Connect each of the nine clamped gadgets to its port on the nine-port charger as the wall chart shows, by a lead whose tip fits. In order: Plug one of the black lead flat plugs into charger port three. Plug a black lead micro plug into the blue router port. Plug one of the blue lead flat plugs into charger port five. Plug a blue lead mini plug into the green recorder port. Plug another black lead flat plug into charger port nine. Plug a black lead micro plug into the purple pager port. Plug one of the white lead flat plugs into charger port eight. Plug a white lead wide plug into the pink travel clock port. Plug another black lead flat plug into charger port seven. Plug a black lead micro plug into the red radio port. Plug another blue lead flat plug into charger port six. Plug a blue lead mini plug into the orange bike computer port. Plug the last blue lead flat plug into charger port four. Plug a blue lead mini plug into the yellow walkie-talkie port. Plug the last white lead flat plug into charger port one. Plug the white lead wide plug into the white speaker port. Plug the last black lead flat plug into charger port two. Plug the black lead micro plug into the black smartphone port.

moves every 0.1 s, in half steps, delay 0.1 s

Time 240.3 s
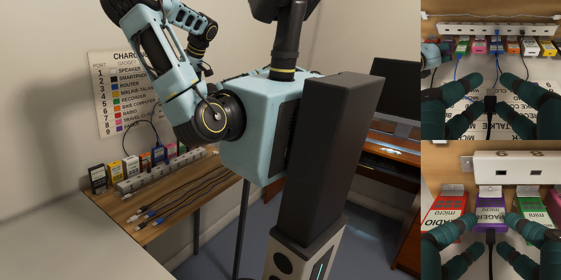C524 R488623526469592526435500424028t519478631i519522631m481515629r481484629e577549521 L479559475470592526434500425017t519517632i519484631m481485631r481513630e463496393

Rm500501501r500500501
hold
hold
R506468493 L520534518
R513434489 L537570538
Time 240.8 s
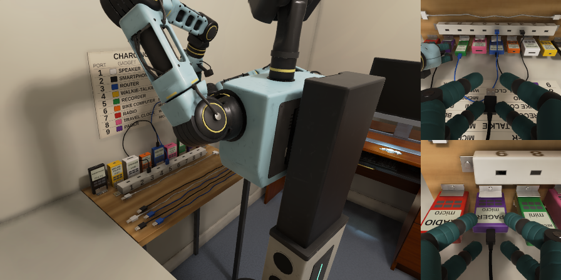C524 R488622526469592526435500424028t519478631i519522631m481519631r481482631e577549521 L479559475470592526434500425017t519517632i519484631m481485631r481513630e463496393

R528406481502494501500 L553600555e535520589
R548406478500488500500e558458500 L557606560e542526593
R578432489500478500500 L557606560502500499500e544534594
R605466503501470498500 L554606557e544540594
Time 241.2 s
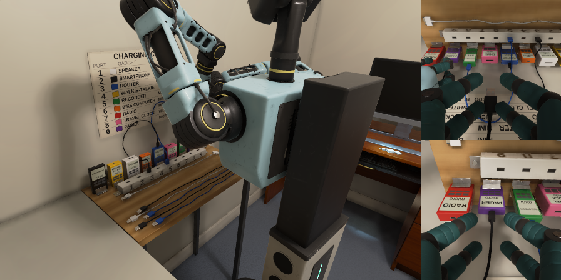C524 R493608523468591526438500422028t519478631i519522631m481519631r481482631e584544521 L488576485469592526434499425017t519517632i519484631m481485631r481513630e468499406

R622498519501466498500 L552608557503500497500e544548592
R626512526499464498500 L552610559e547558591
R625520530498464499500 L547610561e535574587
R625522530498462499500 L543610560e517596586
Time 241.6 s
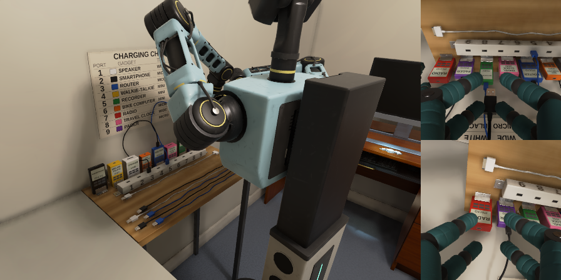C524 R514607527463591519455500411028t519478631i519522631m481519631r481482631e606545519 L497595495470592526435500424017t519517632i519484631m481485631r481513630e476506422

R622524531500462500500 L528612560e496618578
R622526531501462498500 L516614559503500497500e487632567
R622528533501464498500 L497614553e479640552
R615526533501466498500 L485608546e477634535
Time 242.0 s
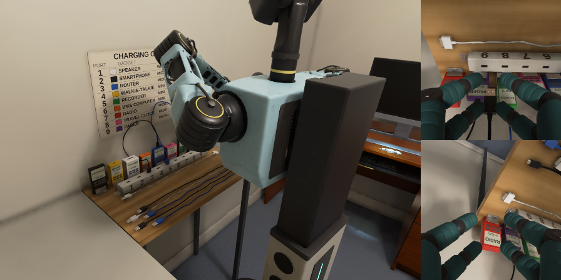C524 R535611532460591510476500403028t519478631i519522631m481519631r481482631e629551509 L501614506471592525435500424017t519517632i519484631m481485631r481513630e478525436

R581518521501476498500 L478594531e481616522
R541510508 L482572520e487586509
R513504499 L488544507e493552504
hold
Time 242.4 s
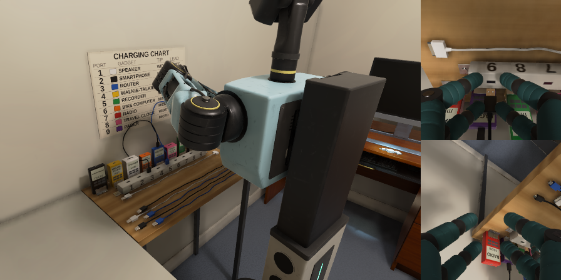C524 R548614536459591505489500401028t519478631i519522631m481519631r481482631e639556500 L499630512471592526435501424017t519517632i519484631m481485631r481513630e475546441

hold
R501498498500500500500 L501500498
hold
R501498498
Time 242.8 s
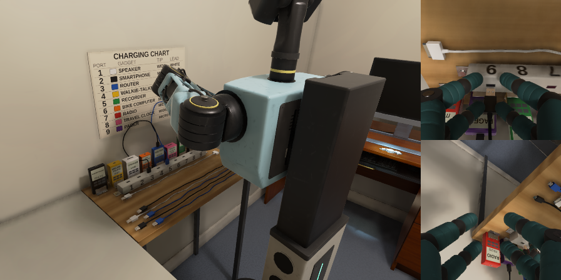C524 R548614536459591505489500401028t519478631i519522631m481519631r481482631e639555500 L498631513471592526435501424017t519517632i519484631m481485631r481513630e474548441

hold
hold
hold
L499506496501502498500
L497512497501504496500e488518497
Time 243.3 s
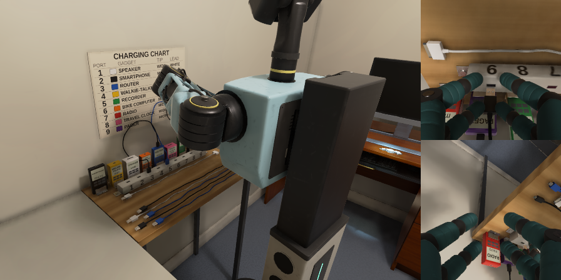C524 R548614536459591505489500401028t519478631i519522631m481519631r481482631e639555500 L498631513472592527435502424017t519517632i519484631m481485631r481513630e474548441

L494514498e488522497
L491512502e490526497
L491508502
L493506502
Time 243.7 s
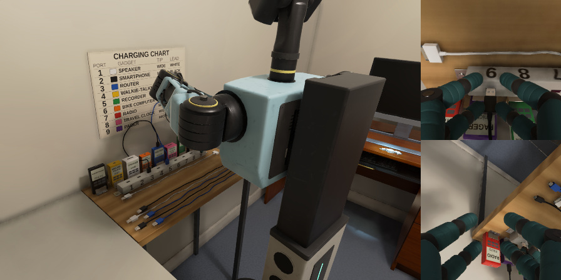C524 R548614536459591505489500401028t519478631i519522631m481519631r481482631e639555500 L497634513473593527434503425017t519517632i519484631m481485631r481513630e472552440

L498506499
L501508498502500501500
L502510499502494501500
L502510499503490503500e513518506
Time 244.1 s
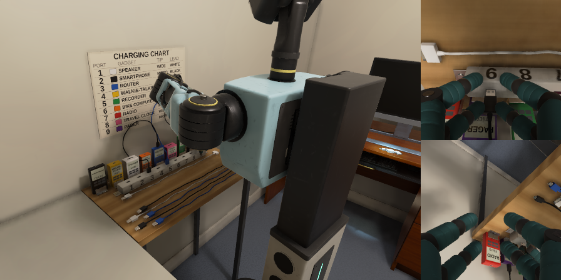C524 R548614536459591505489500401028t519478631i519522631m481519631r481482631e639555500 L497635513473592528434503425017t519517632i519484631m481485631r481513630e472553440

L499510496501502502500e496526499
L495510494501518502500
L495510496500512500500
L498508499500494500500
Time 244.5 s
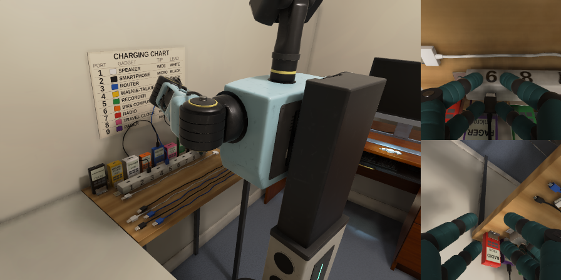C524 R548614536459591505489500401028t519478631i519522631m481519631r481482631e639556500 L497636513473592530431503427017t519517632i519484631m481486630r481513630e471556440

hold
L501508498500496500500
hold
L497506497501504498500
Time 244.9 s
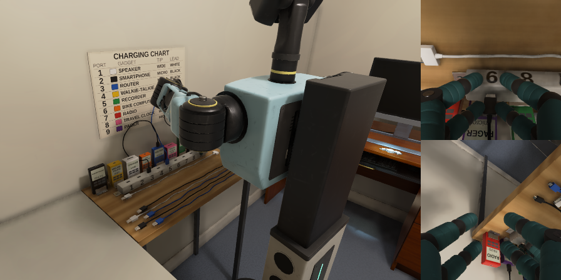C524 R548614536459591505489500401028t519478631i519522631m481519631r481482631e639556500 L497637513471591529434503425017t519517632i519484631m481485630r481513630e472557440

hold
hold
hold
Lm500495500r500507500
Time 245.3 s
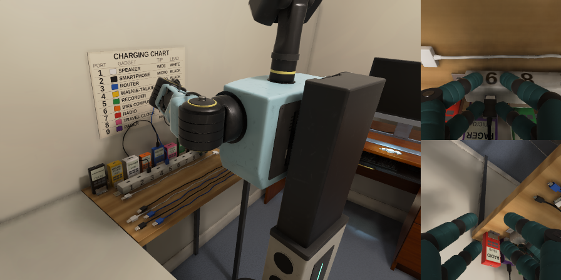C524 R548614536459591505489500401028t519478631i519522631m481519631r481482631e639556500 L497637514472591529433504426017t519517632i519484631m481485630r481513630e471557440

Lm500491500r500508499
Lm500491499r500507498
Lm500493500r500507499
Lm500500501r500502501
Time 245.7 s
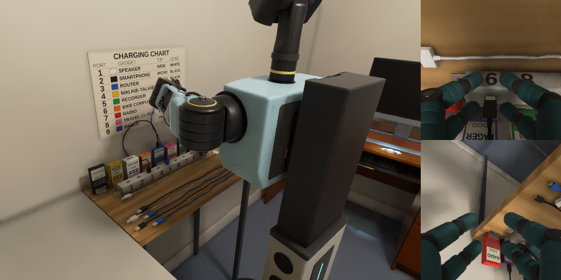C524 R548614536459591505489500401028t519478631i519522631m481519631r481482631e639556500 L497638514472592529433503426017t519517632i519484631m481478630r481519628e471557440

Lm500503501r500500502
hold
Lr500498502
Lr500499501
hold
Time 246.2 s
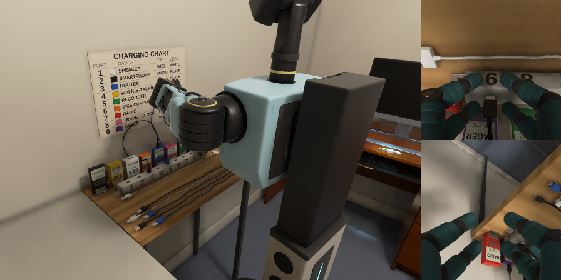C524 R548614536459591505489500401028t519478631i519522631m481519631r481482631e639556500 L497638514472592529433504426017t519517632i519484631m481480631r481520631e471557440

hold
L501478498497498503500
L500460500496498505500
L499460502
hold
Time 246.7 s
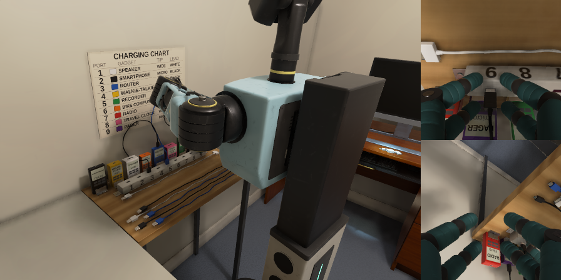C524 R548614536459591505489500401028t519478631i519522631m481519631r481482631e639556500 L497634514470591528434501425017t519517632i519484631m481480631r481520631e472555440

hold
hold
hold
Lt500494499i500505500m500505500r500491500
hold
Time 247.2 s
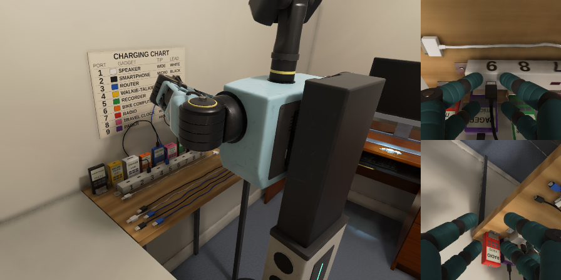C524 R548614536459591505489500401028t519478631i519522631m481519631r481482631e639556500 L496632514470591527434501425017t519517632i519484631m481480631r481520631e472554440

Lt500494499m500505500r500495500
Lt500497500i500503500m500505500r500496500
Lm500505500
Lt500499500i500503499m500503499r500497499
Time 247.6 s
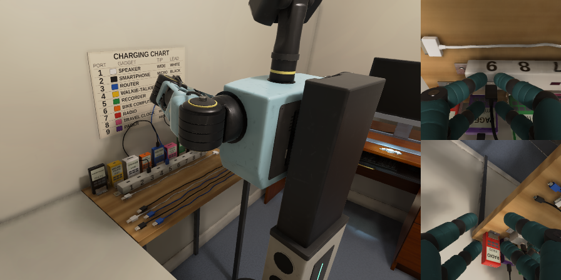C524 R548614536459591505489500401028t519478631i519522631m481519631r481482631e639556500 L497632514470591527434501425005t519510631i519489631m481487631r481512631e472554440

Lt500494498i500509497m500508497r500491497
Lt500501500i500501500m500502500r500499500
L499502496t500501501i500499501
L499508496t500503501m500499501r500502501
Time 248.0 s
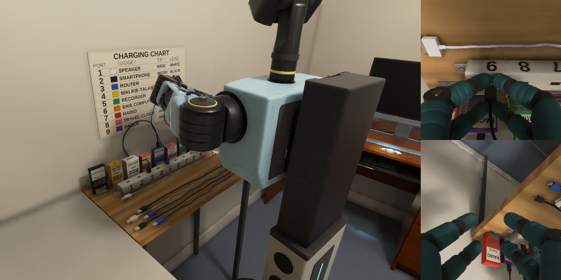C524 R548614536459591505489500401028t519478631i519522631m481519631r481482631e639556500 L497632514470591527434501425000t519509630i519493630m481490630r481509630e472554440

L499518498r500502501
L501524498
L501524498i500499500
L501520498498500499500m500499501
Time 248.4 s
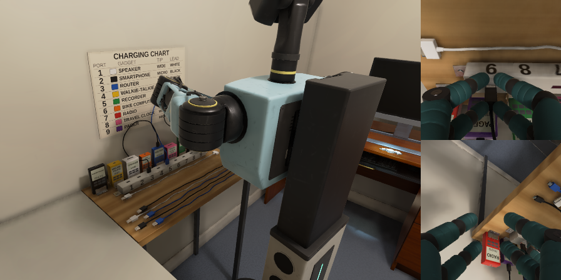C524 R548614536459591505489500401028t519478631i519522631m481519631r481482631e639556500 L497634514470591528434501425004t519511631i519491631m481490630r481510631e472555440

L500508500
L499498498
L499494498m500499502
hold
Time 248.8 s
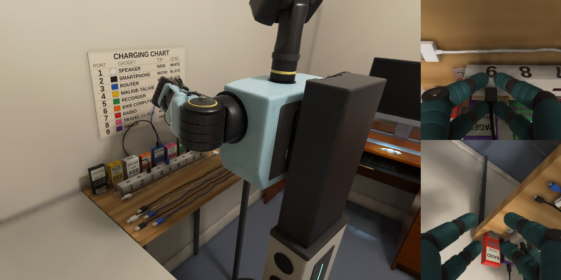C524 R548614536459591505489500401028t519478631i519522631m481519631r481482631e639556500 L497635514469591527434500425004t519511631i519490631m481490631r481510631e473556440

hold
hold
Lt500509500i500491500m500491500r500509500
Lt500512500m500493499
Li500491500m500493499r500509500
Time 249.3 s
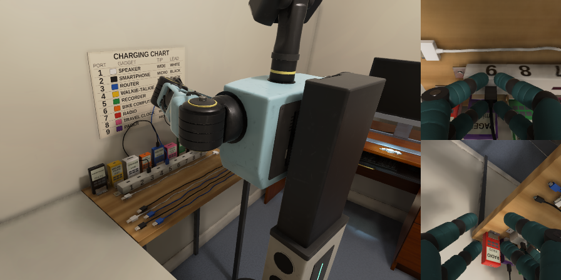C524 R548614536459591505489500401028t519478631i519522631m481519631r481482631e639556500 L497634514470591527434500425007t519512631i519489631m481488632r481512631e472556440

Li500493500m500492499
Lr500503500
Lm500496500r500502500
hold
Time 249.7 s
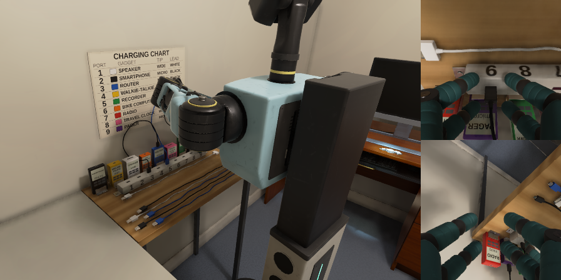C524 R548614536459591505489500401028t519478631i519522631m481519631r481482631e639556500 L497634514470592527434500425027t519522631i519479631m481479631r481521631e472556440

hold
hold
R493498488e499498502 L504468493t500495500i500505500m500505500r500495500e498478499
R485498479e494494507 L509434490e493458496
R479498473 L516402482t500495500i500505500m500505500e488440492
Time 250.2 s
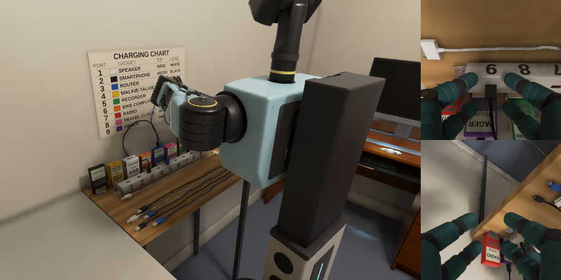C524 R547614535459591505489500401028t519478631i519522631m481519631r481482631e639556500 L497630513470591527434500425022t519519631i519481631m481480631r481519631e472553440

R477500471 L518392472t500494498i500509497m500509497r500490497e484440489
R477500471 L506402450497500497500t500499500i500501500m500501500r500498500e465440475
R479500471 L490422426495500494500r500501500
R477498472 L467450405492500491500m500498501r500503501
